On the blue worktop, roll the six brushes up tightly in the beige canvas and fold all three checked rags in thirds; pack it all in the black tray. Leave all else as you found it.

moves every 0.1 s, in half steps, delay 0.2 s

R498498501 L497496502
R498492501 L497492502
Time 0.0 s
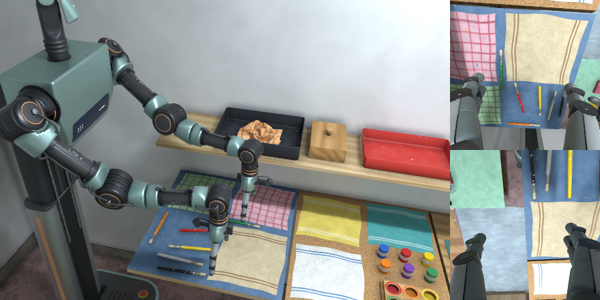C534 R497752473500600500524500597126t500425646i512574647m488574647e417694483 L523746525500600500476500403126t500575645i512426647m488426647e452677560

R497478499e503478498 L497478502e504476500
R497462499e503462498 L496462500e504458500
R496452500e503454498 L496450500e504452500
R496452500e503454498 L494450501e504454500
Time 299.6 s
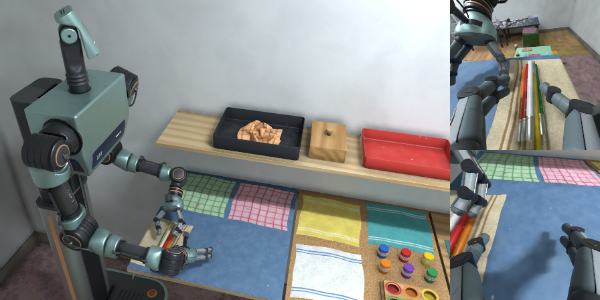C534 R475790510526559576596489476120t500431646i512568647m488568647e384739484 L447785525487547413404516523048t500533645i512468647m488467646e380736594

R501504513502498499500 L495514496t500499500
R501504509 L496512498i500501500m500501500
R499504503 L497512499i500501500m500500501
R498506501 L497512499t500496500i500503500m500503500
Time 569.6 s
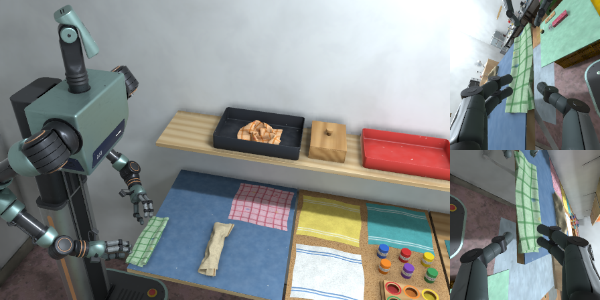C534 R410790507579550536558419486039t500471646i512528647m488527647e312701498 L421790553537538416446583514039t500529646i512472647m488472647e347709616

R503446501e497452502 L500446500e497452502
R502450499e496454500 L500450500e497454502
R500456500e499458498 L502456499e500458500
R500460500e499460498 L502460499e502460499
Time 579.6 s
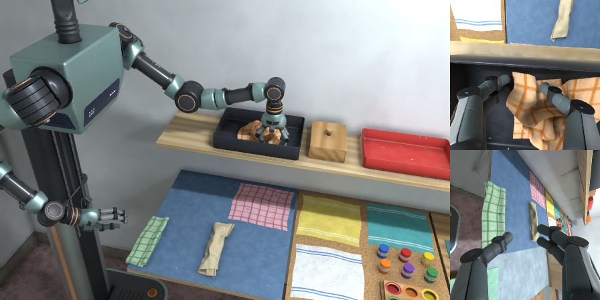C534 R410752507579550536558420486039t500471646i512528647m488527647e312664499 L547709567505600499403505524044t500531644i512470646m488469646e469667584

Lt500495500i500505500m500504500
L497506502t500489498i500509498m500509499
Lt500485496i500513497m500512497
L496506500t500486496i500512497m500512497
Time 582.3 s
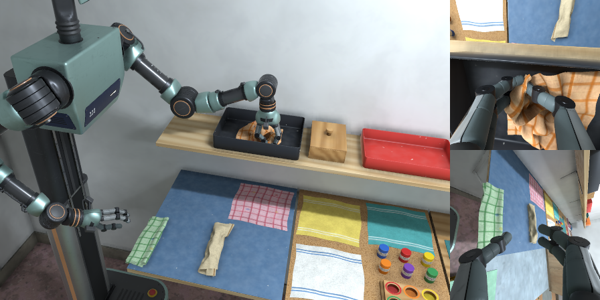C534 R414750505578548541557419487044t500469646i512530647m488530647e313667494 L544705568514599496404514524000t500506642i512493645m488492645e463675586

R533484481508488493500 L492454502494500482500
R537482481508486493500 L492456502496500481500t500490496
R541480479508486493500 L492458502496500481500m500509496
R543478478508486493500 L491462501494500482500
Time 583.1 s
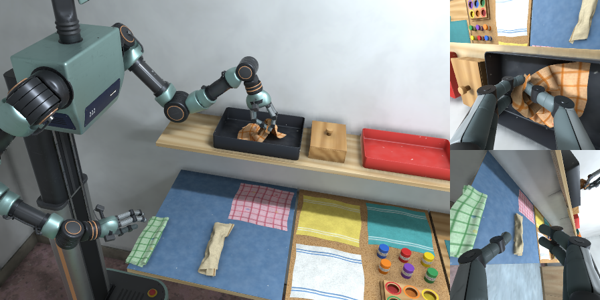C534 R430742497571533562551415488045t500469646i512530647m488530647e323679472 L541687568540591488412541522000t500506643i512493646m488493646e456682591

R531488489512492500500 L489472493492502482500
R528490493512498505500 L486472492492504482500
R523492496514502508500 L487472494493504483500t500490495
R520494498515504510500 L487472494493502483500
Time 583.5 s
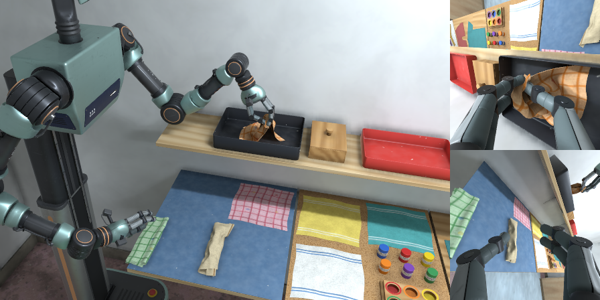C534 R438739494567528569551416484050t500466646i512533647m488533647e330684467 L539681566551584482418554521000t500506643i512493646m488493646e452685592

R519494501516504512500 L487472494493502483500
R517496502514502513500 L487474494493502483500
R519496501513502511500 L489472493492502482500
R517496502515504510500 L489472493492502482500
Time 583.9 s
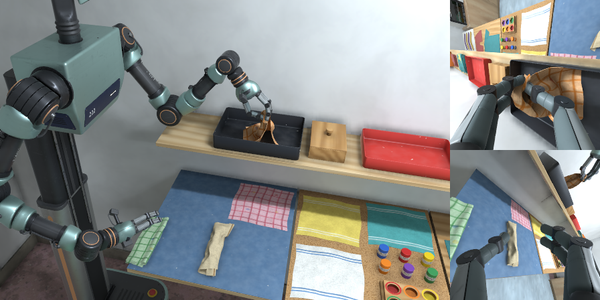C534 R442738494567526570558423473050t500466646i512533647m488533647e334687467 L537675564561576477426565519000t500505643i512493646m488493646e449688594

R517496502516504512500 L489472493493502483500
R517496502516504512500 L487474494493504483500
R519496501515504510500 L486474492493504483500
R519496501515504510500 L485474490493502481500
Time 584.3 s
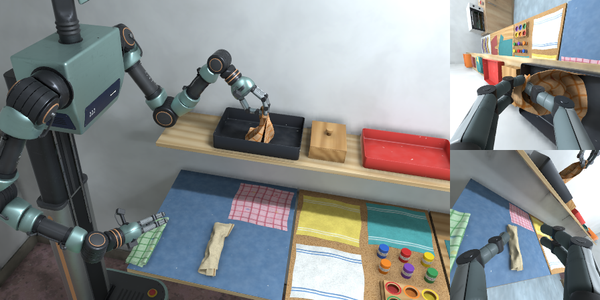C534 R447738494566523571563432463050t500466646i512533647m488533647e338689467 L535669562570566471436575516000t500505643i512493646m488493646e445690596

R519496501516502512500 L486476487492502482500
R517496502514502513500 L484482484491504484500
R517496502513504511500 L482486481493506488500
R517496502515504510500 L479490480491510492500
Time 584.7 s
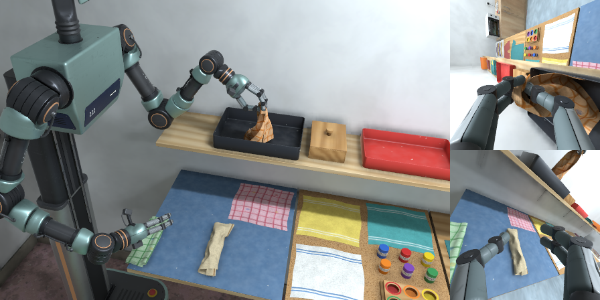C534 R451737494566520572568442454050t500466646i512533647m488533647e342692468 L532664559577555466446583513000t500505643i512493646m488493646e439693595

R517496502516502512500 L477494476491514496500
R519494501516502512500 L478496474491516496500
R519496501515504510500 L475500468490518499500
R517496502513504511500 L474502467490518499500
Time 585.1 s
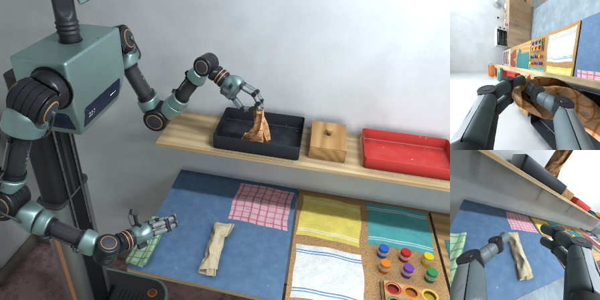C534 R455736494566517573571454447050t500466646i512533647m488533647e346693469 L528663554575549456451586512000t500505643i512493646m488493646e435695596

R517496502514504513500 L474502467489518497500
R516496500516504512500 L472502468489516497500
R517496502515502510500 L472502468490516499500
R517496502515502510500 L474504467490516499500
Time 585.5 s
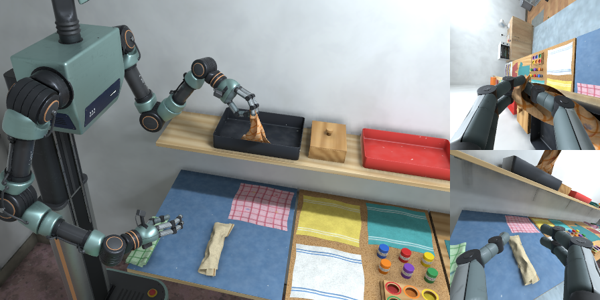C534 R460736494567515573573467440050t500466646i512533647m488533647e350695470 L523663546570544443454588511000t500505643i512493646m488493646e431696596

R519494501516504512500 L474504467490518499500
R516496500514504513500 L473508469490516499500
R516496500513504511500 L472510472490516499500
R514496501512502509500 L469514474491516501500
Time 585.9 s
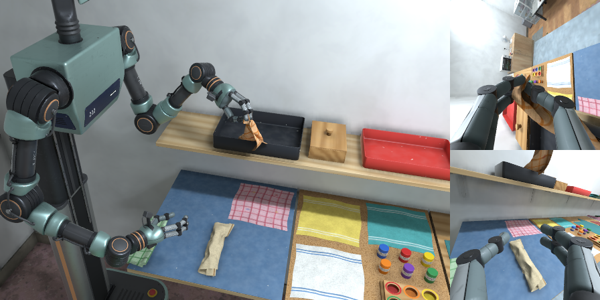C534 R464735495567512573574481435050t500466646i512533647m488533647e354696470 L517665539562539432456589510000t500505643i512493646m488493646e426698594

R514496501512502509500 L468520477493516504500
R513496502511502507500 L466526478493516508500
R511496503510502506500 L466528481493516508500
R510498501508502507500 L465530483494516510500
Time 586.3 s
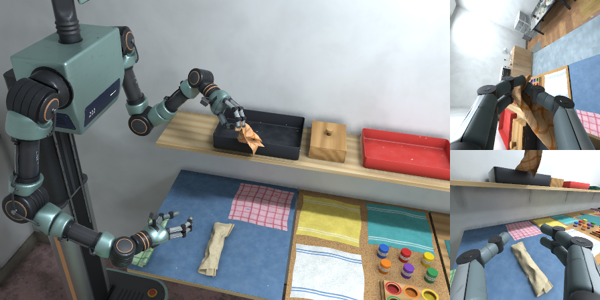C534 R467735495568510573573492433050t500466646i512533647m488533647e357697471 L511669533553536423454588510000t500505643i512493646m488493646e421699593

R507498500506502506500 L466530485494514510500
R505498501505502504500 L469528486493514508500
R504498500505502504500 L475522489494512506500
R503498501 L485512495
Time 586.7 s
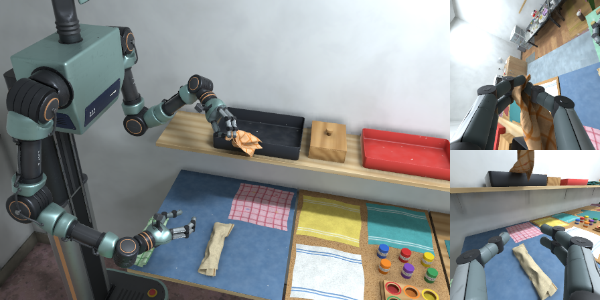C534 R469735495569509572573498431050t500466646i512533647m488533647e359698471 L504676529542536416450586511000t500505643i512493646m488493646e416700594

L495502499
hold
hold
hold
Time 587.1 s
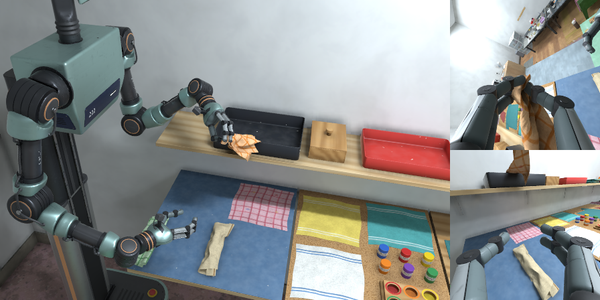C534 R470735495569509572572500431050t500466646i512533647m488533647e359698472 L502678528539535415449585512000t500505643i512493646m488493646e414700594

hold
R495496503
hold
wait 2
R501486497502500499500 L501482497499500494500
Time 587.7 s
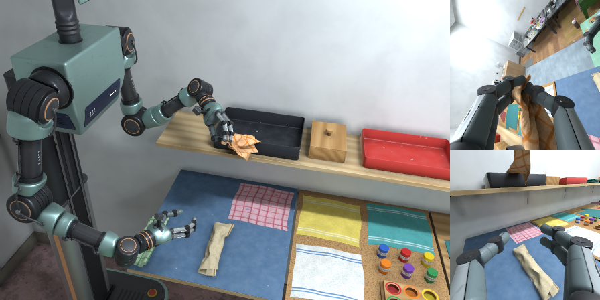C534 R470734495569509572572500431050t500466646i512533647m488533647e359698472 L502678528539535415449585512000t500505643i512493646m488493646e414700594

R502472496502500496500 L505466493497502488500
R504462495504500495500 L506458490496502486500
R506456494504500495500 L506458490495502484500
R505448493504500495500 L507458492494502485500
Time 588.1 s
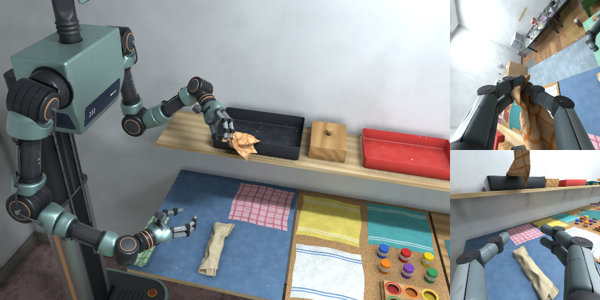C534 R470730494569507572572500431050t500466646i512533647m488533647e358698471 L503673527540532414454588511000t500505643i512493646m488493646e416700592

R505442493504500495500 L505456493494504485500
R508438493506500494500 L505456493495504484500
R508438493506500494500 L507456492494502482500
R509436492506500494500 L505458493494502485500
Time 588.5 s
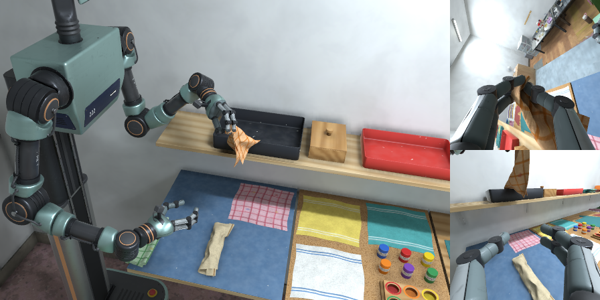C534 R472719493569503572572500431050t500466646i512533647m488533647e357697468 L505664525541524412464593509000t500505643i512493646m488493646e420699590

R509436492506500494500 L505456493495502484500
R509436492506500494500 L504454495495502484500
R508436493508500493500 L504456495495500484500
R508438493506500494500 L503456498496500486500
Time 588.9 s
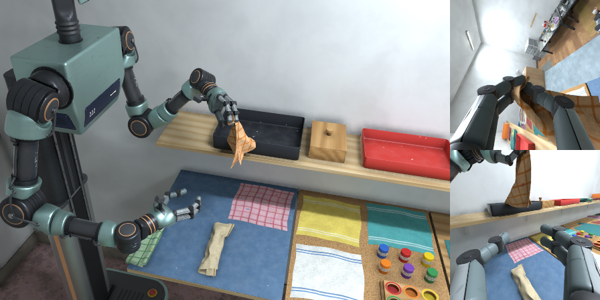C534 R474705491569497572572500431050t500466646i512533647m488533647e357696464 L507654523542516411476597506000t500505643i512493646m488493646e424698587

R508442493506500494500 L502456499496500486500
R506448494506500494500 L502456499496500486500
R506452494504500495500 L502454499496500486500
R504458495504500495500 L502452499496500486500
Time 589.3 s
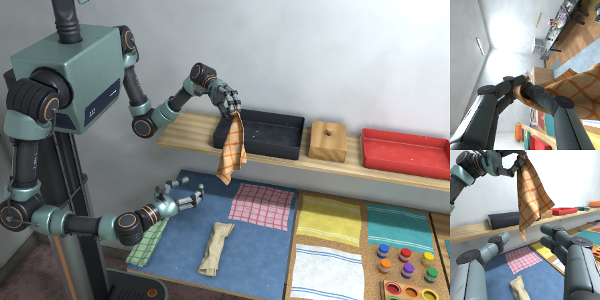C534 R477692489569491572572500431050t500466646i512533647m488533647e358695459 L508645522544509410486599503000t500505643i512493646m488493646e428696585

R502464496 L502454499496500486500
R501470497502500496500 L503458501496500489500
R502476499 L501464502497500490500
L498480501499500494500
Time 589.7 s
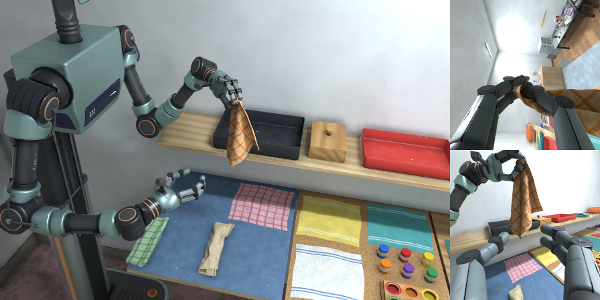C534 R478684488568487572573500431050t500466646i512533647m488533647e359695456 L509635521544502410497600501000t500505643i512493646m488493646e433694583

R498494501 L498492501
hold
hold
L497498502
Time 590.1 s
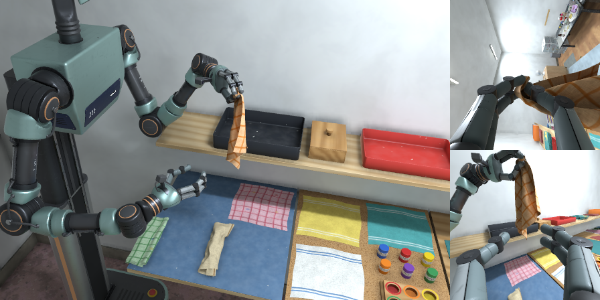C534 R478682487568486572573500431050t500466646i512533647m488533647e360695456 L509632521544500410500600500000t500505643i512493646m488493646e434694583

hold
L498498504
hold
hold
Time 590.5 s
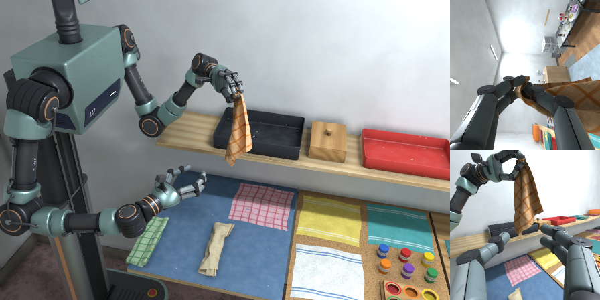C534 R478682487568486572573500431050t500466646i512533647m488533647e360695456 L509632521544500410500600500000t500505643i512493646m488493646e434694583

L497498502
hold
hold
hold
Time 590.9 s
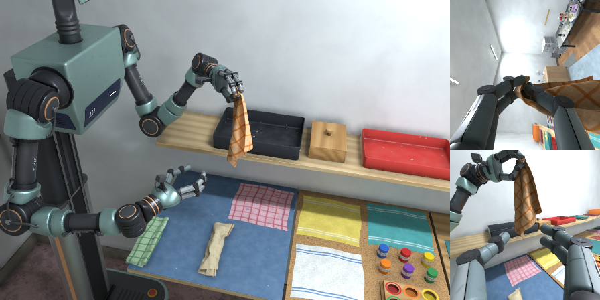C534 R478682487568486572573500431050t500466646i512533647m488533647e360695456 L509632522544500410500600500000t500505643i512493646m488493646e434694583

hold
hold
hold
hold
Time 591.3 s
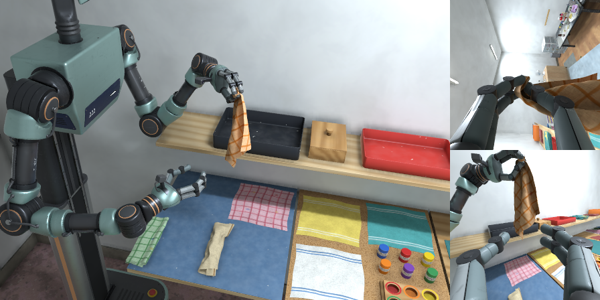C534 R478682487568486572573500431050t500466646i512533647m488533647e360695456 L509632522544500410500600500000t500505643i512493646m488493646e434694583

hold
hold
hold
hold
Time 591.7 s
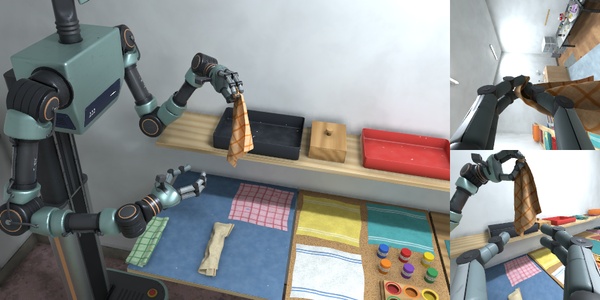C534 R478682487568486572573500431050t500466646i512533647m488533647e360695456 L509632521544500410500600500000t500505643i512493646m488493646e434694583

hold
hold
hold
hold
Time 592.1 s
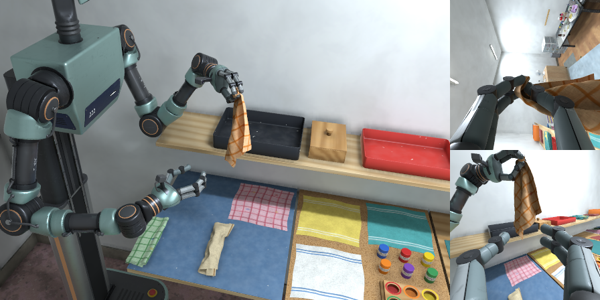C534 R478682487568486572573500431050t500466646i512533647m488533647e360695456 L509632521544500410500600500000t500505643i512493646m488493646e434694583

hold
hold
hold
hold
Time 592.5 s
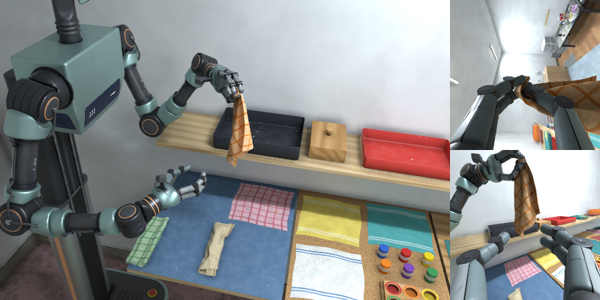C534 R478682487568486572573500431050t500466646i512533647m488533647e360695456 L509632521544500410500600500000t500505643i512493646m488493646e434694583

hold
hold
hold
hold
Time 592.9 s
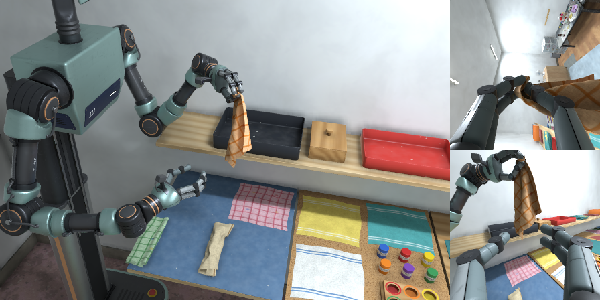C534 R478682487568486572573500431050t500466646i512533647m488533647e360695456 L509632521544500410500600500000t500505643i512493646m488493646e434694583

hold
hold
hold
hold
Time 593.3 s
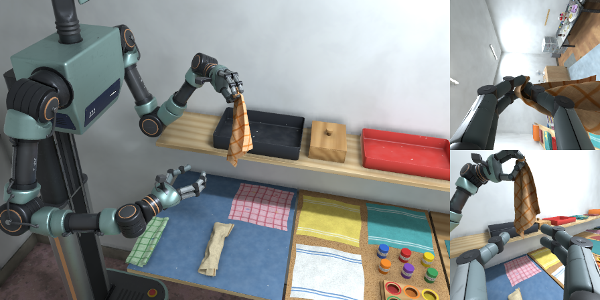C534 R478682487568486572573500431050t500466646i512533647m488533647e360695456 L509632521544500410500600500000t500505643i512493646m488493646e434694583

hold
hold
R519496505502496499500t500502500i500498500m500498500
R543490510502490499500t500505500i500494500m500495500
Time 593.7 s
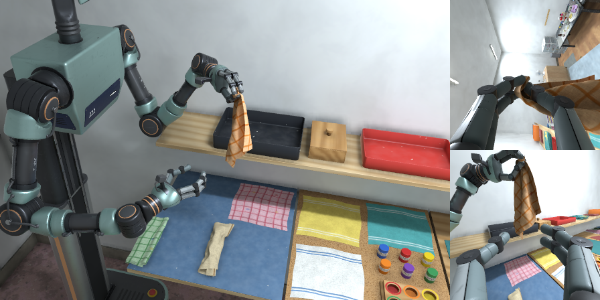C534 R478682487568486572573500431050t500466646i512533647m488533647e360695456 L509632521544500410500600500000t500505643i512493646m488493646e434694583

R559486514502486499500t500505500
R564488514503484498500t500505500i500495500m500495500
R565486513503484498500t500503499i500497499m500498499
R565486513502484499500t500508498i500493498m500494499
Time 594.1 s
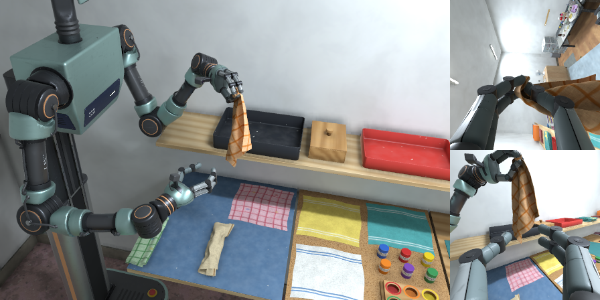C534 R490680490561483578579501438040t500471646i512528647m488528647e377698460 L509632522544500410500600500000t500505643i512493646m488493646e434694583

R564486514502484499500t500503500i500497500m500498500
R562486515502484496500t500506499i500495500m500496500
R564486518502484496500t500497501i500503501m500501501
R561484522502486499500i500503500
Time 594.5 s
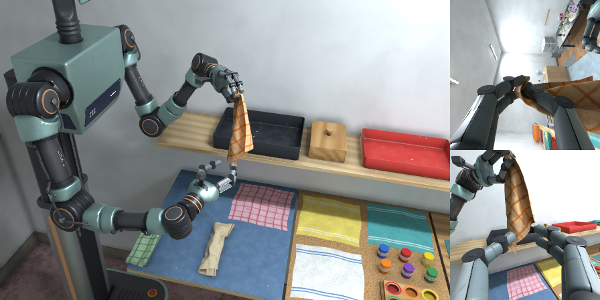C534 R504677493550481584586500449031t500476645i512523646m488525646e398696464 L509632522544500410500600500000t500505643i512493646m488493646e434694583

R554482529502490499500
R545484534500494500500
R532486535
R515490530
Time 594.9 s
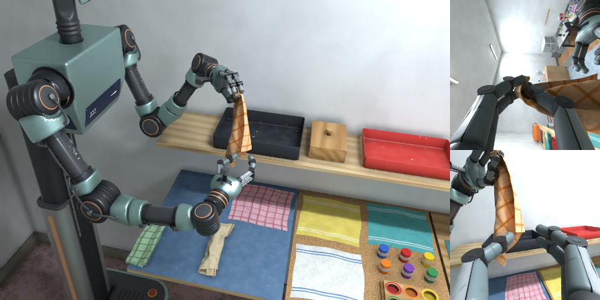C534 R517674499543479588590500456035t500473645i512526646m488525647e414690468 L509632522544500410500600500000t500505643i512493646m488493646e434694583

R504494519500500500500
R500496507
hold
hold
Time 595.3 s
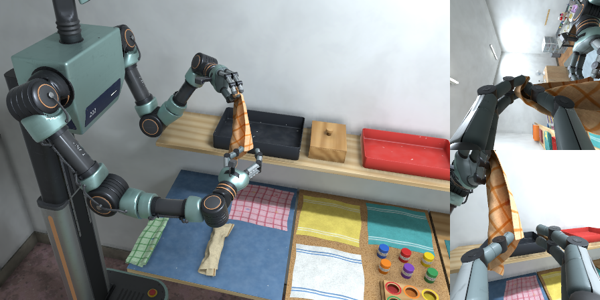C534 R519673503542479588590500457036t500473646i512526646m488526647e417689470 L509632522544500410500600500000t500505643i512493646m488493646e434694583

R497498499
hold
hold
hold
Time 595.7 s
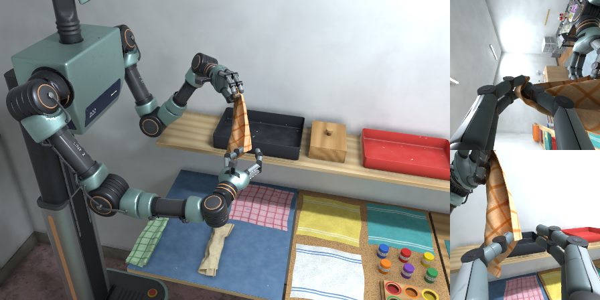C534 R519673503542479588590500457036t500473646i512526646m488526647e417689470 L509632522544500410500600500000t500505643i512493646m488493646e434694583

hold
hold
hold
hold
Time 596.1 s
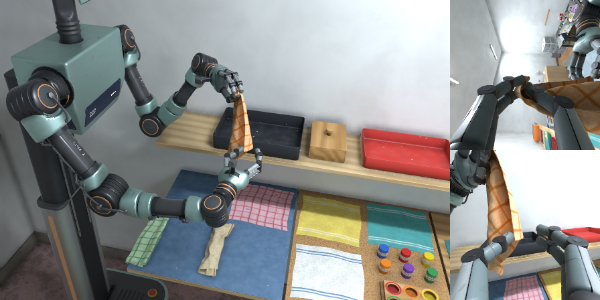C534 R519673503542479588590500457036t500473646i512526646m488526647e417689470 L509632522544500410500600500000t500505643i512493646m488493646e434694583

hold
hold
hold
R498496508t500502500i500498500m500498500
R497496515t500503499m500497499
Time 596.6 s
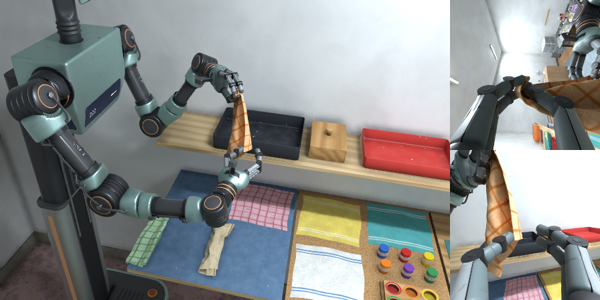C534 R519673503542479588590500457036t500473646i512526646m488526647e417689470 L509632522544500410500600500000t500505643i512493646m488493646e434694583

R499496519t500508498i500494499m500493498
R499496519t500505500i500496500m500495500
R498496517i500496501
R498496513t500502501i500496501m500497501
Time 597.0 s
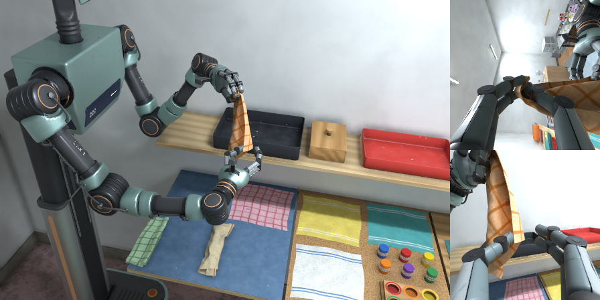C534 R520673506542479588590500457027t500478644i512523646m488521646e417689473 L509632522544500410500600500000t500505643i512493646m488493646e434694583

R496496509t500504500i500496500m500496500
R494496506t500504500i500494500m500495500
R493498504t500504500i500494500m500495500
R493498504t500504500i500495500m500495500
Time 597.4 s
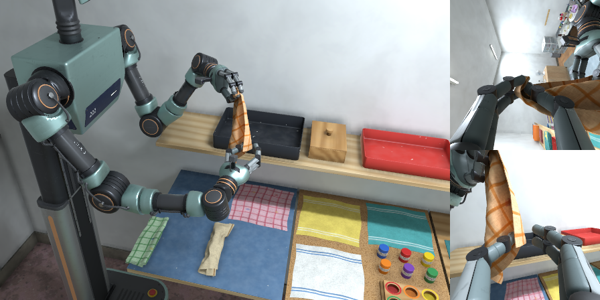C534 R519672508542479588590500457019t500481645i512518647m488517646e417690475 L509632522544500410500600500000t500505643i512493646m488493646e434694583

R492498502t500504500i500495500m500495500
R492498502t500504500i500494500m500495500
R492498502t500504500i500494500m500495500
R492498502t500504500i500494500m500495500
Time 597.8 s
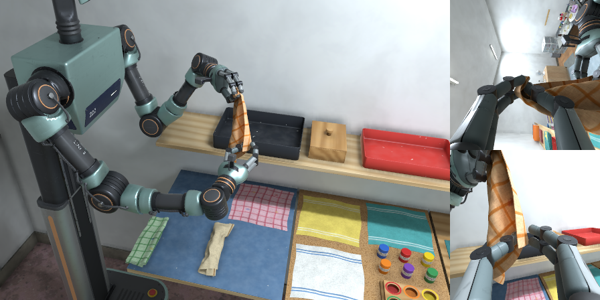C534 R518672509542479588590500457009t500486645i512512647m488512647e416690475 L509632522544500410500600500000t500505643i512493646m488493646e434694583

Rt500504501i500494500m500495500
R497498502t500504501i500494500m500495500
Rt500505500i500494499m500495500
Rt500506499i500495499m500494499
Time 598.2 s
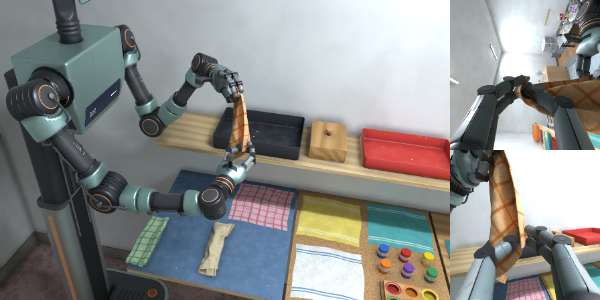C534 R518672509542479588590500457000t500491646i512506647m488506647e415690475 L509632522544500410500600500000t500505643i512493646m488493646e434694583

Rt500507499
Rt500508497i500493497m500495498
Rt500514493i500488494m500490495
Rt500519489i500483491m500485492
Ri500483492m500485493
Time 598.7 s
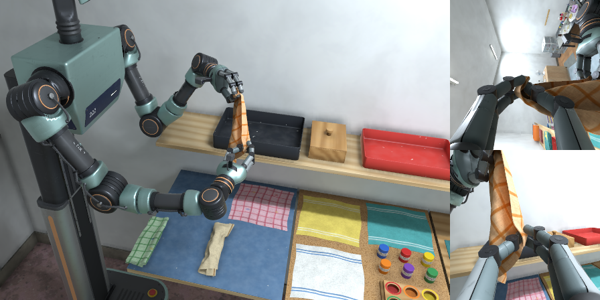C534 R518672509542479588590500457000t500492647i512505648m488504648e415690475 L509632522544500410500600500000t500505643i512493646m488493646e434694583

hold
hold
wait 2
R495490496495500499500 L499502505497502506500
R492482491490498494500 L501506509496504514500
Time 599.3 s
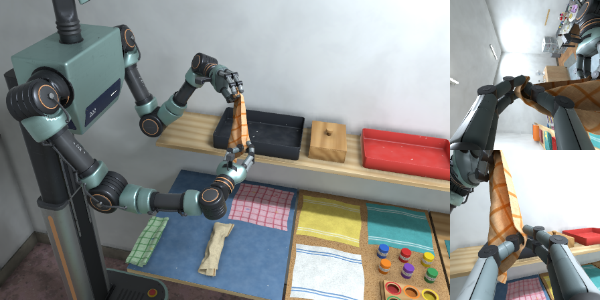C534 R518672509542479588590500457000t500493646i512504648m488502647e415690475 L509632522544500410500600500000t500505643i512493646m488493646e434694583

R491480489487498494500 L503508510496504516500
R493478488487498494500 L504506511494506517500
R492478486487498494500 L504508511494506517500
R492478486487498494500 L504508511494506517500
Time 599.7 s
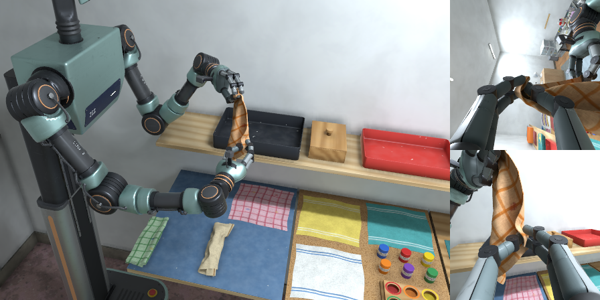C534 R517670507541484590590494458000t500493646i512504648m488502647e416690473 L510633523542501409490599497000t500505643i512493646m488493646e437694590

R490478487487498494500 L503508510494506517500
R490476487487498494500 L503508510493506516500
R492478486487498494500 L503508510493506516500
R493478488486498492500 L503508510494504517500
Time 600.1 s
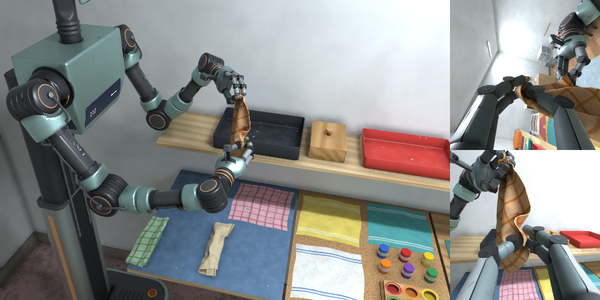C534 R515665504539491592591486460000t500493646i512504648m488502647e417688469 L511635525537502407477597493000t500505643i512493646m488493646e439693598

R491476489486498492500 L503506510494504517500
R490478487487498494500 L503508510494506517500
R492478486487498494500 L502508511494506517500
R493478488487498494500 L502508511494506517500
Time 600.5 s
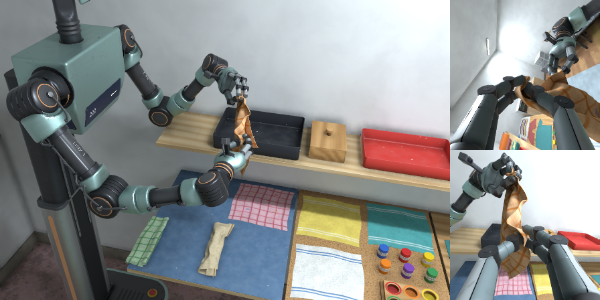C534 R514661501538499593590477463000t500493646i512504648m488502647e419687465 L513637527533502406464593489000t500505643i512493646m488493646e440692603

R491478489487498494500 L503508510494506517500
R490478487487498494500 L503508510494506517500
R492478486487498494500 L503508510494506517500
R492478486487498494500 L503508510496506516500
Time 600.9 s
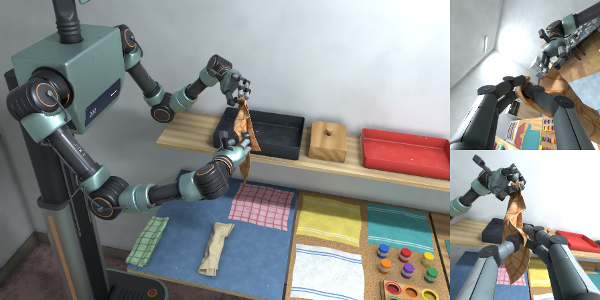C534 R513657499536507593589469467000t500493646i512504648m488502646e421684462 L514640530528502404451586487000t500505643i512493646m488493646e441691608

R491478489487498494500 L503508510496504516500
R491478489487498494500 L502506508494504517500
R491476489487498494500 L502508508494506517500
R491476489487498494500 L501508506494506517500
